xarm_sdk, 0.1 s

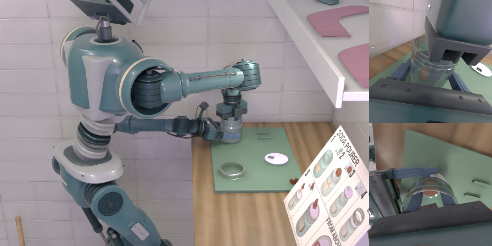R 493 -62 44, 1 1 -100, 100 -9 1, 41. L 496 -63 48, 94 -25 -25, -26 -97 -1, 84. Base. Camera -697 -1532 961, 50 75 -42, 83 -56 -1
right.set_servo_cartesian([493.2, -61.8, 44.3, 179.7, -0.4, 85.0])
right.set_gripper_position(316)
left.set_servo_cartesian([496.3, -62.8, 47.6, -178.4, -75.3, -16.4])
left.set_gripper_position(651)
base.move(0.0, 0.0, 0.0)

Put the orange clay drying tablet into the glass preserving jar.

right.set_servo_cartesian([494.5, -62.2, 42.2, 179.8, -0.6, 85.0])
right.set_gripper_position(463)
left.set_servo_cartesian([495.8, -62.4, 47.1, -178.5, -75.2, -16.3])
left.set_gripper_position(572)
base.move(-0.2, 0.0, 0.0)
